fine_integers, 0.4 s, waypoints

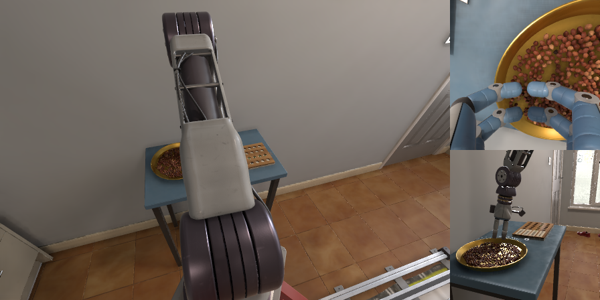R 590 -518 41, 17 -9 -98, 46 89 0, 6, tips 18 -11 130, 18 11 130, -18 11 130, -18 -11 131. Head -69 42. Camera 173 112 707, 27 -70 -66, -93 -36 0
58990,-51792,4120,6996,28731,-730,566,1841,-1084,13018,1842,1082,13045,-1842,1083,13050,-1842,-1138,13079,-11977,7274

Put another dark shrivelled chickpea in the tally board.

65125,-49135,2910,6760,28704,-638,570,1841,-1166,13028,1842,1070,13051,-1842,1156,13103,-1842,-1139,13083,-11971,7275
